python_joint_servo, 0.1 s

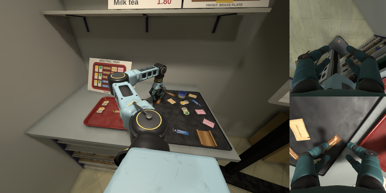R joints 91 50 91 84 89 88 15, 40 -703 861, 0 1 -100, 85 52 1, 42, tips 19 -29 131, 19 29 131, -19 29 131, -19 -29 131. L joints 27 116 13 133 -44 100 0, 265 288 1070, 0 0 -100, 71 -70 0, 40, tips 19 28 131, 19 -28 131, -19 -28 131, -19 28 131. Torso joints 602. Base. Head -83 37. Camera 62 -88 1317, 10 -79 -60, -99 -12 0
right.servo_j([1.597, 0.866, 1.595, 1.462, 1.551, 1.536, 0.262])
right.gripper.move(0.042)
right.move_thumb(0.019, -0.029, 0.131)
right.move_index(0.019, 0.029, 0.131)
right.move_middle(-0.019, 0.029, 0.131)
right.move_ring(-0.019, -0.029, 0.131)
left.servo_j([0.469, 2.026, 0.219, 2.324, -0.772, 1.753, -0.006])
left.gripper.move(0.040)
left.move_thumb(0.019, 0.028, 0.131)
left.move_index(0.019, -0.028, 0.131)
left.move_middle(-0.019, -0.028, 0.131)
left.move_ring(-0.019, 0.028, 0.131)
torso.move(0.602)
base.move(0.000, 0.000, 0.000)
head.move(-1.450, 0.643)

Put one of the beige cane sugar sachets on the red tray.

right.servo_j([1.600, 1.071, 1.594, 1.345, 1.547, 1.521, 0.105])
right.move_index(0.019, 0.030, 0.131)
left.servo_j([0.469, 2.028, 0.220, 2.325, -0.772, 1.753, -0.006])
left.move_middle(-0.019, -0.028, 0.132)
